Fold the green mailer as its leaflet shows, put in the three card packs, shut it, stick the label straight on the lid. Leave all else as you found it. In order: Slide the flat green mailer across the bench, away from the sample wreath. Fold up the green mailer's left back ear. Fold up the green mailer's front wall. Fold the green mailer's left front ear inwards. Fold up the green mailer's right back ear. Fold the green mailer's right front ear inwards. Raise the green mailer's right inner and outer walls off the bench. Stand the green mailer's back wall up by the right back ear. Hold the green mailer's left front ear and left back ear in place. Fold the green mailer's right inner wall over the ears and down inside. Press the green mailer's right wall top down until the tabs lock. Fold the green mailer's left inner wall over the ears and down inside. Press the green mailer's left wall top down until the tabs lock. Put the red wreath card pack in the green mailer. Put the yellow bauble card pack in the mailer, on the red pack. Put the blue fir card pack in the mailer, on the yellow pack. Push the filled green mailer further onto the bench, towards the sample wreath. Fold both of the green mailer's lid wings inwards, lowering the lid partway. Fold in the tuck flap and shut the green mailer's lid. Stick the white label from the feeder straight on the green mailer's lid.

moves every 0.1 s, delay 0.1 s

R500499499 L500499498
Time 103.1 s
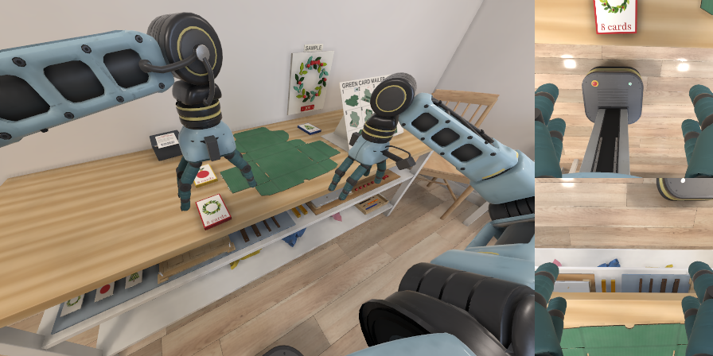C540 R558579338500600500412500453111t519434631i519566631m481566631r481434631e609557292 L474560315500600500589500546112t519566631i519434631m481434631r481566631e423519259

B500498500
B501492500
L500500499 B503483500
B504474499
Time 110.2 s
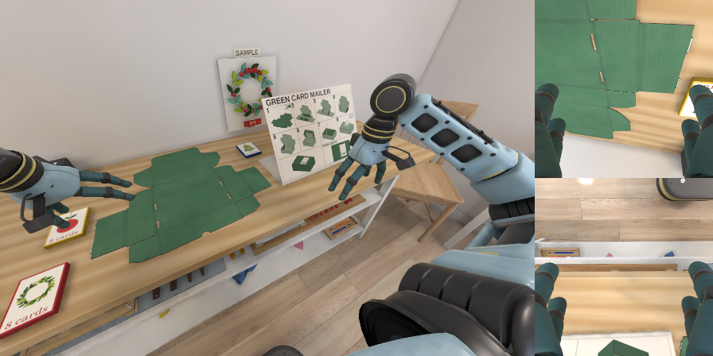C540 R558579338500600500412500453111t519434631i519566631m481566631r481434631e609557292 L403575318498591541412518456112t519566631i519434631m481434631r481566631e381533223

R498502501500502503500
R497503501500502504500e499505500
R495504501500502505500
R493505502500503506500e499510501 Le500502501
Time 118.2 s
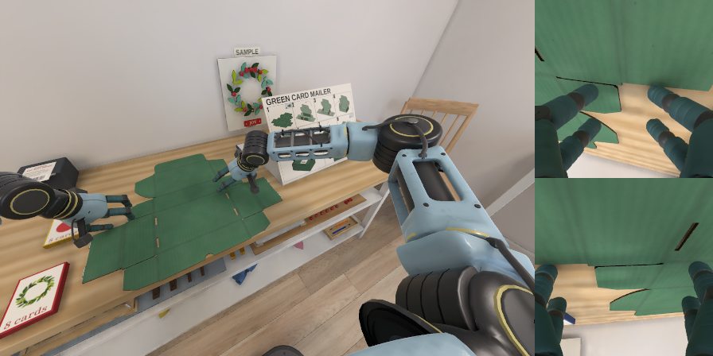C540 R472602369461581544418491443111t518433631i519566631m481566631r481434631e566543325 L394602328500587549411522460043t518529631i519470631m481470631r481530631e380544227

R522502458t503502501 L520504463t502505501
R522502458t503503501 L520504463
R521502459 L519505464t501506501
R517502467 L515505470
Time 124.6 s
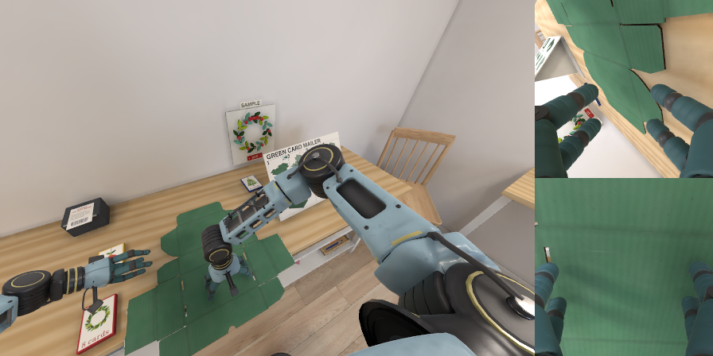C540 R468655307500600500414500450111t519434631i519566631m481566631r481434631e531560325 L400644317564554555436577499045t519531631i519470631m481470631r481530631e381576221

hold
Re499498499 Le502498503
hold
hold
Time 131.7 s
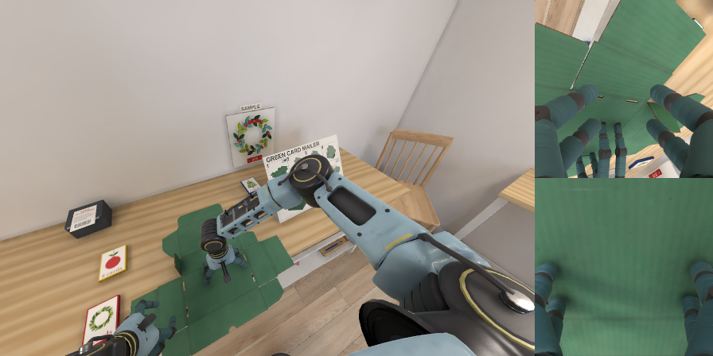C540 R461662320498600503411500455111t518433631i519567631m481566631r481434631e525565324 L429647280491585551422462550045t519531631i519470631m481470631r481530631e376567215

Ri500499501 L559518473503522522500e532555547
Rm500500499 L552524479503519518500
L539534489502513512500
Ri500498501 L520535505501507506500
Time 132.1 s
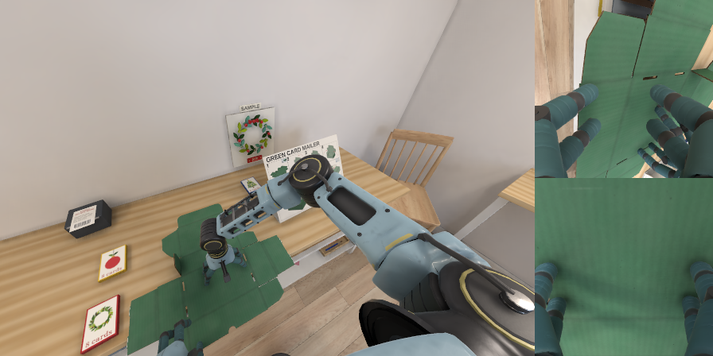C540 R461662320498600503411500455111t519433631i519567631m481566631r481434631e525564324 L449654270484580558450443565045t519531631i519470631m481470631r481530631e387584232

Rt500502501 L501526523
Rt500503501 L492513528
L492504521
Rm500500501 L496501509500500500500
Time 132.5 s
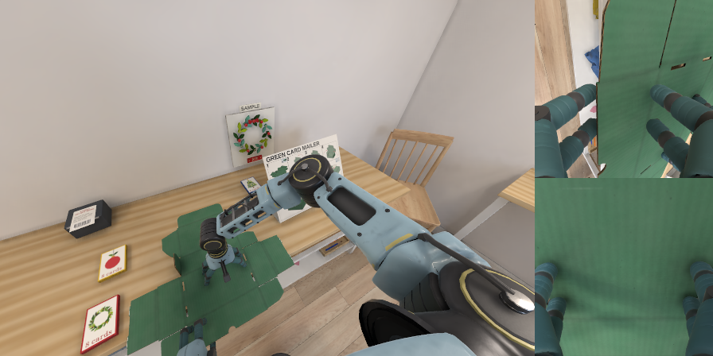C540 R461662320499600503411500455111t519433631i519567631m481566630r481434631e525564324 L453663275483578560458439567045t519531631i519470631m481470631r481530631e393590237

Ri500497501r500500501
hold
hold
Rt500503502m500499500 L500489501498500499500m500503500
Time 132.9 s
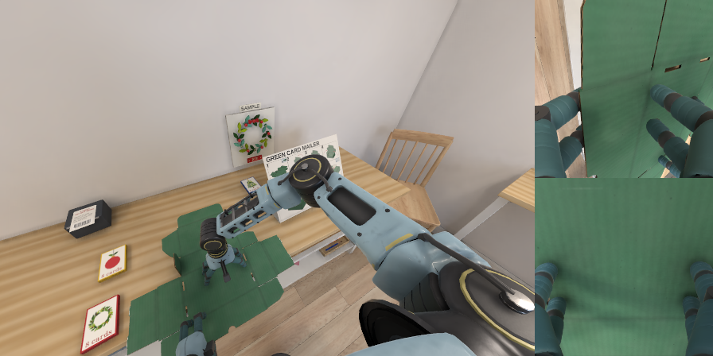C540 R461662320499600503411500455111t519433631i519567631m481566631r481434631e525564324 L452664278483578560458439567045t519531631i519470631m481468631r481530631e392589237

Ri500497501 L499479502496501498500
Rt500504502 L498472506494501497500
Ri500497501r500500499 L496472509493501496500m500505500
L494473513492501496500
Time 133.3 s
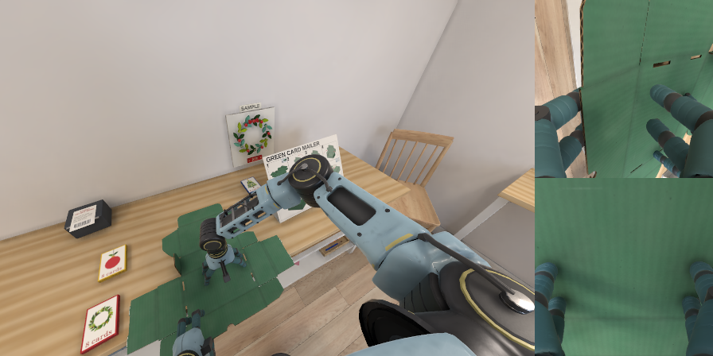C540 R461662320499600503411500455111t519433631i519567631m481566631r481434632e525564324 L452658278485581557457442570045t519531631i519470631m481466631r481530631e390585237

L493475517492501496500
Rt500504501i500496502 L491479522491502496500m500507499
L489484526490502495500i500501500m500508499
Rm500499501 L487490529490501494500m500510498e494475503
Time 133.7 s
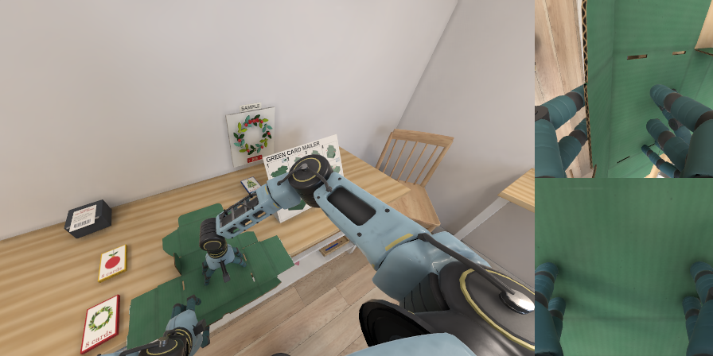C540 R461662320499600503411500455111t519433631i519567630m481566631r481434631e525564324 L449650283489586549456452576047t519531631i519468631m481465632r481530631e386577237

L486495531490501494500i500503500
Ri500495502 L486502532490501494500i500504500m500511498
L486508531490501495500
L487513529492501495500i500505499m500510498
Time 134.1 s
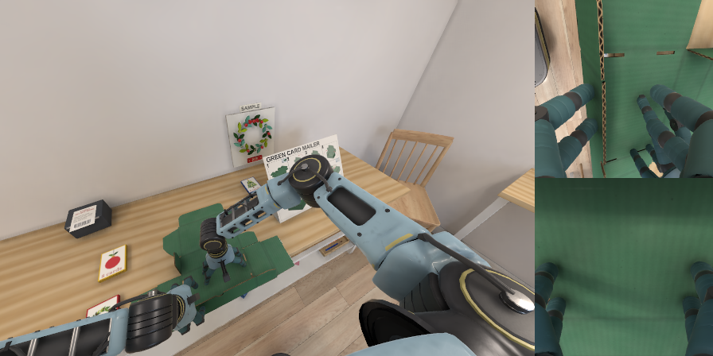C540 R461662320499600503410500456111t519434631i519567631m481567631r481434631e525564324 L445648293496593537455465582048t519531631i519467631m481468631r481530631e385570238

L489516525494501497500i500506499
Ri500494502r500500501 L492513517i500507499m500506499
Rt500504502 Li500509499m500504500
Rm500498500 Li500510500m500504500
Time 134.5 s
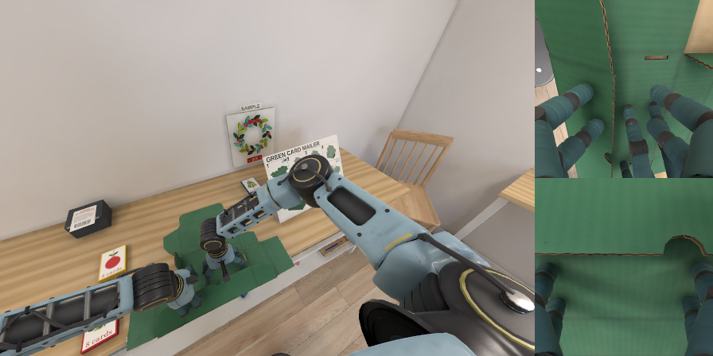C540 R461662321498600503410500456111t519434631i519567631m481566631r481434631e525565324 L441652301501596528455475586050t519531631i519465631m481472630r481530631e386569241

Rr500501500 Li500512499
Li500513499m500504500
L498505504i500514499m500503501
Rt500505502 L502498496504499502500i500515499
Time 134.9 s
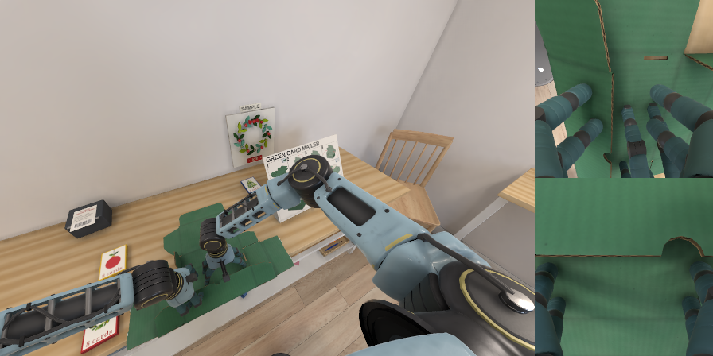C540 R461662321499600503410500456111t519433631i519566631m481566631r481433631e525565325 L441652301502596528455476586051t519531631i519464631m481472630r481530631e386569242

Ri500494503 L506491487506499503500i500516499
Rm500499501 L511488478509499505500i500516499m500502501
L514488471511498506500m500498500
L516493468512498506500m500496500
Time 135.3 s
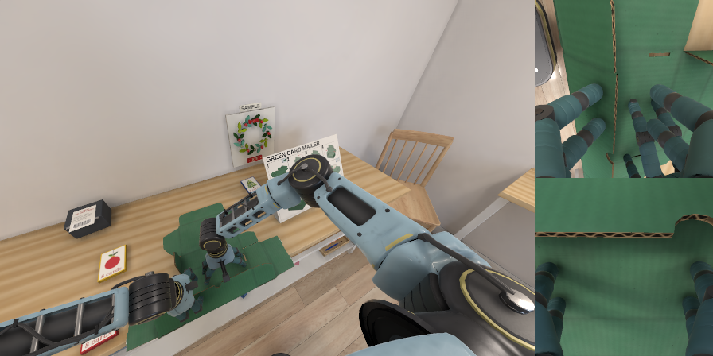C540 R461662320499600503410500456111t519434631i519567631m481566631r481434631e525564324 L443649295498594534455468583039t519531631i519475631m481474631r481530631e385569239

Rr500501501 L514499468511498505500i500504499m500496500
Rt499505501i500493502 L500505473507500499500i500500499
L484509477502501492500i500497500
L471511480499502487500i500493501
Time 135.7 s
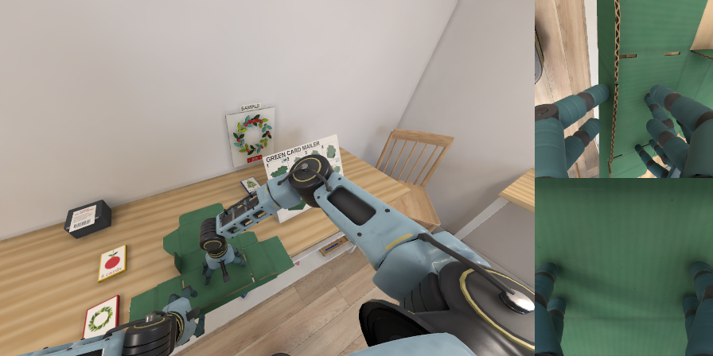C540 R461662320499600503410500456111t519434631i519567631m481566631r481434631e525564324 L446648285495589545454458578036t519531631i519479630m481470631r481530631e384572235

Rm500498501 L466510481498502486500i500492501
Ri500492503r500502500 L466509483497503485500
Rt500505502 L467507485497503485500i500496500
L467505486497503485500e497487452
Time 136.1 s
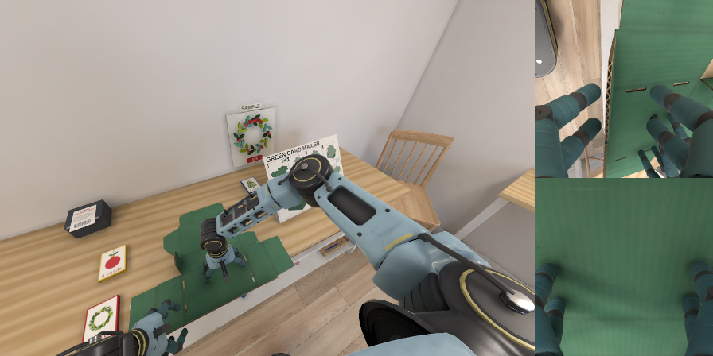C540 R461662320498600503410500456111t518434631i519567631m481566631r481433631e526564324 L434652278512590542450469581043t519531631i519471631m481470631r481530631e377568215

L468503489498502487500e500492457
L474499501499501491500i500499500e501497475
Rm500498500 L481497514e500498498
Rt500506503 L488496524e498496515
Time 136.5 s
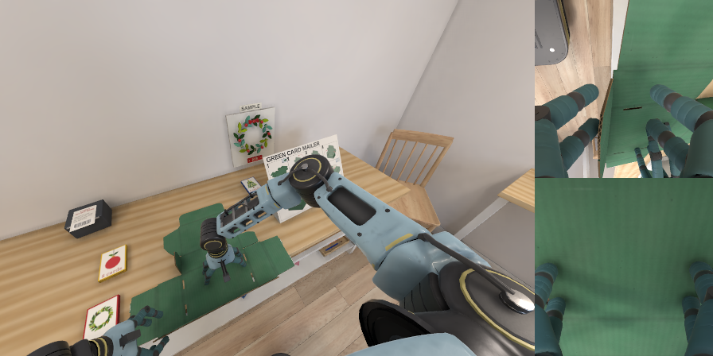C540 R461662320498600503410500456111t519434631i519566631m481566631r481434631e526564324 L424653276526588540448478583045t519531631i519470631m481470631r481530631e376564200

L492496528e499499522
Ri500492503 L496497528e499499523
L501497527
Rr500503501 L509496524
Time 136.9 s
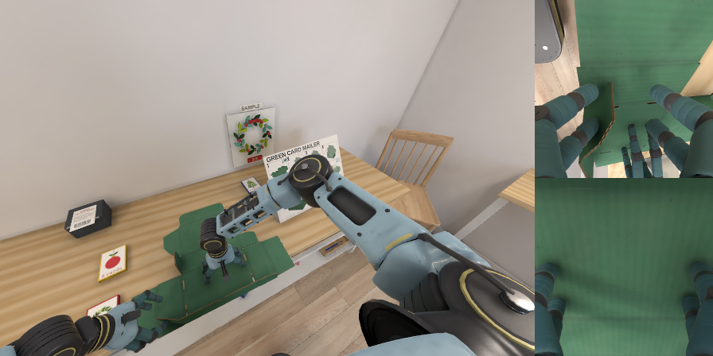C540 R461662320499600503410500456111t519434631i519566631m481566631r481434631e526564324 L421652285526588539449478583045t519531631i519470631m481467631r481530631e376563206

L517494519m500503499
L523493513m500504499
L527493508
Rr500502501 L528495503
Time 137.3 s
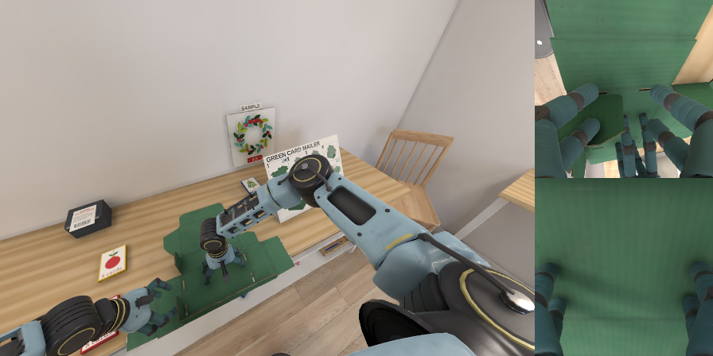C540 R461662320499600503410500456111t519434631i519566631m481566631r481434631e526564324 L427650292526588539449478583045t519531631i519470631m481469631r481530631e376564213

Rm500499501 L529497499m500502500
L529501495
L528504492
Ri500491503r500502501 L526507490
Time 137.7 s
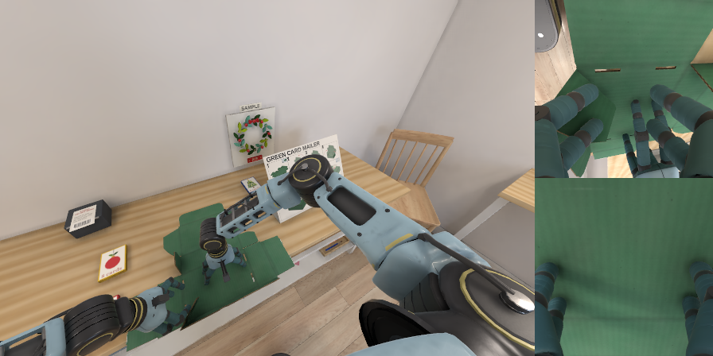C540 R461662320499600503410500456111t519434631i519566631m481566631r481434631e526564324 L437649291526588540448478583045t519531631i519470631m481472630r481530631e377566218

L524508488m500498500
Rt499506502 L516506491m500498501
Rr500501501 L508503496m500497501
L503501499
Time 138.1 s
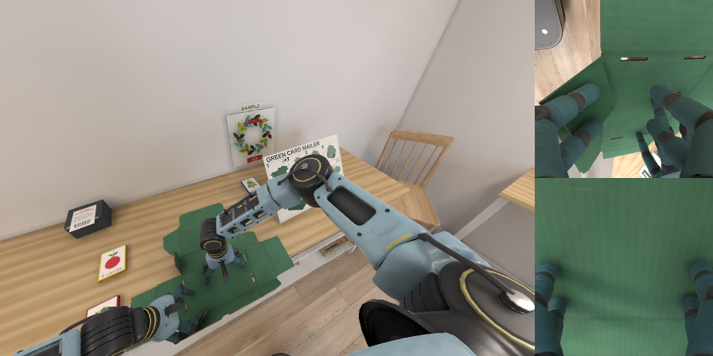C540 R461662320499600503410500456111t519434631i519566631m481566631r481434631e525564324 L444651287526588540448478583043t519531631i519471631m481471631r481530631e378570220

hold
Li500498501m500499500
R502506499t500506502 L500499501i500497501
R502498499 L491493503
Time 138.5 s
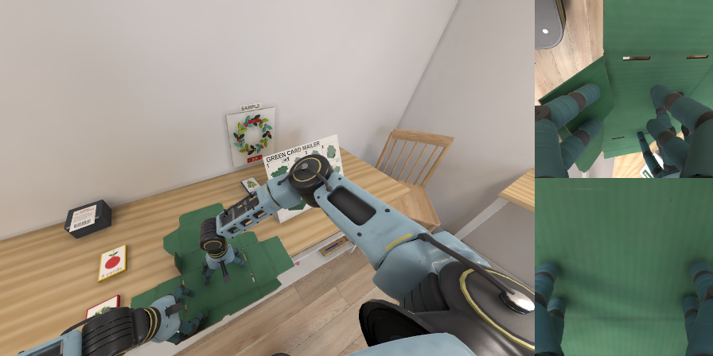C540 R461662320499600503410500456111t518434631i519566631m481566631r481434632e525564324 L444651287526588539448478583043t519531631i519471631m481470631r481530631e378570220

R503488501500499502500t500509500i500489501m500493500r500507500 L481487506
R508478508499498507500t500512500i500487500m500488500r500512500 L474481506i500499500
R513471515498498514500t500509499i500491499m500489500r500510499 L472479503
R517468521497497518500t500510499i500492499m500490499r500509499 L473478500i500501500
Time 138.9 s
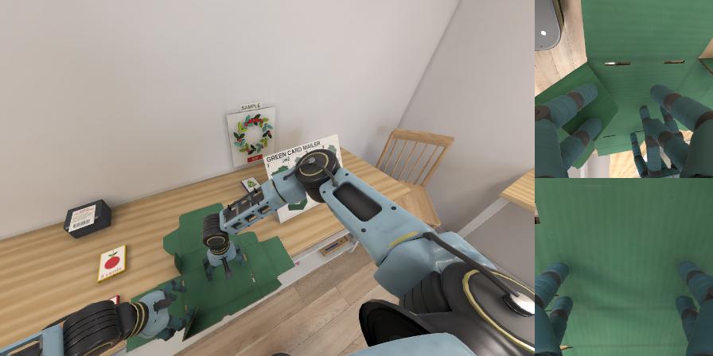C540 R463657321494600502411496455094t518445632i519555632m481558632r481443632e529562324 L438647288526588539448478583046t519531631i519469632m481470631r481530631e378566216

R519470524497497520500t500511499i500490499m500490499r500510499 L476479499500498500500
R520475526497497520500t500511500i500490500m500489500r500511500 L491484502496489499500
R520480528497497520500t500512500i500489500m500488500r500511500e555498499 L508490507492479499500e502497521
R520486531497497519500t500512500i500489500m500488500r500512500 L520494510490473499500e505501537
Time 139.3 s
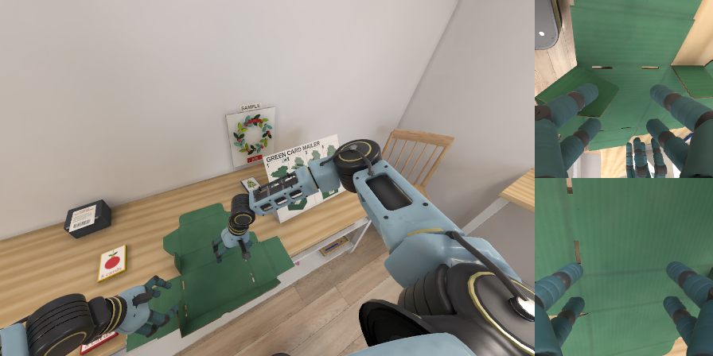C540 R468647330470595498417473452070t518458631i519544631m481545631r481454631e550558328 L430640289524589539442481579045t519531631i519469632m481470631r481530631e376561210

R521490533497496519500t500506500i500489500m500489500r500511500 L525495512489470499500e507502543
R522493533497497519500t500505500i500495500m500495500r500510500 L525495511489469498500
R523494533497497520500t500503500i500495500m500495500r500505500 L525495511489469498500
R523495535497497520500t500501500i500498500m500498500r500501500 L525496510489469498500
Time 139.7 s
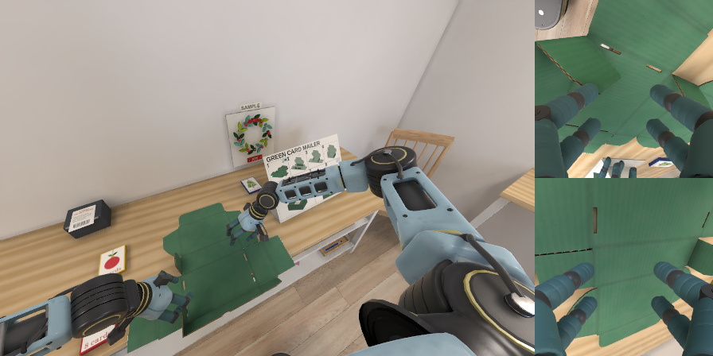C540 R475643341449585493427452450051t518467631i519534631m481535631r481466631e567560325 L438638293512594533417492555045t519531631i519470632m481470631r481530631e378562223

R523497536497497520500t500511498i500481496m500482496r500517496 L525497511489469498500
R523500534498497520500t500501500i500498500m500497500r500502500 L524499511489469498500
R522504531498497520500 L522503510489470498500
R521511527498496520500 L519506509489470498500
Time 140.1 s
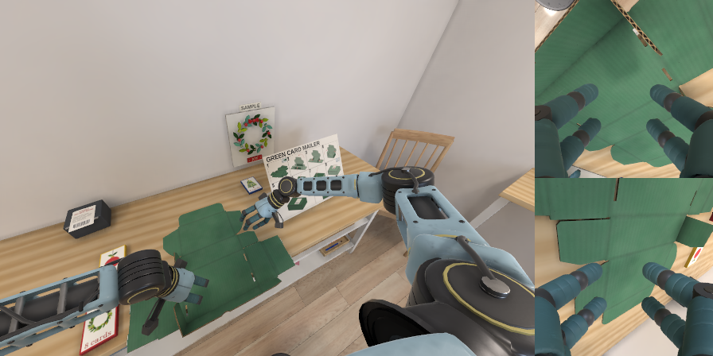C540 R482642353430570487443434450037t518472631i519526631m481526630r481474630e577569320 L446638297504597523402499520045t519531631i519470632m481470631r481530631e384564238

R518515522498497519500i500503500 L516510509489470498500
R512513513499498514500 L515516509489469498500e524513526
L514521509490470498500e524514523
L511527507491473499500
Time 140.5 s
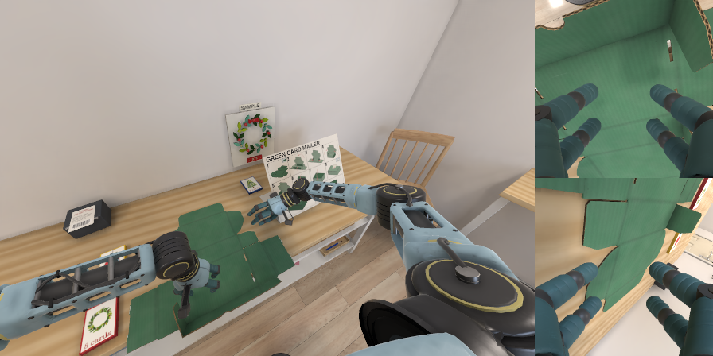C540 R488646361418554483460423451044t518469631i519530631m481530631r481470631e576580317 L452642300500600509402501482045t519531631i519470632m481470631r481530631e392569248

R499499498 L508531505493478499500
L505537503496486499500
R499499499 L502540500
L500530499
